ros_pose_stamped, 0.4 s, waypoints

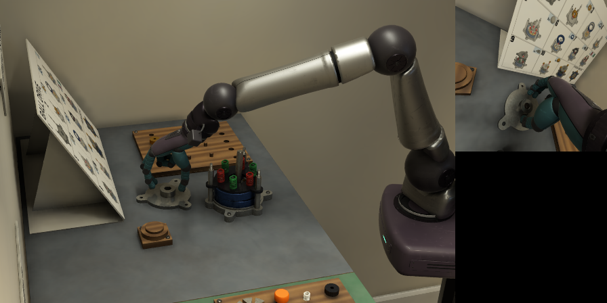R 649 115 20, 0 0 -100, 98 -18 0, 50, tips 15 14 124, 24 79 125, 7 80 125, -10 40 66, -22 39 60. Base. Camera 454 1466 844, 4 -88 -48, -100 -6 3
pose: {position: {x: 0.6490, y: 0.1149, z: 0.0203}, orientation: {x: 0.768, y: 0.640, z: 0.001, w: 0.002}}
gripper: {position: 0.0498}
thumb: {thumb_x: 0.0152, thumb_y: 0.0144, thumb_z: 0.1241}
index: {index_x: 0.0237, index_y: 0.0789, index_z: 0.1252}
middle: {middle_x: 0.0065, middle_y: 0.0796, middle_z: 0.1250}
ring: {ring_x: -0.0098, ring_y: 0.0403, ring_z: 0.0664}
little: {little_x: -0.0216, little_y: 0.0391, little_z: 0.0599}
base: {forward: 0.0000, left: 0.0000, turn_left: 0.000}

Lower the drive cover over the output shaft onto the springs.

pose: {position: {x: 0.6490, y: 0.1154, z: 0.0085}, orientation: {x: 0.768, y: 0.640, z: 0.001, w: 0.002}}
gripper: {position: 0.0501}
thumb: {thumb_x: 0.0153, thumb_y: 0.0143, thumb_z: 0.1241}
index: {index_x: 0.0236, index_y: 0.0791, index_z: 0.1253}
middle: {middle_x: 0.0065, middle_y: 0.0799, middle_z: 0.1251}
little: {little_x: -0.0205, little_y: 0.0391, little_z: 0.0593}
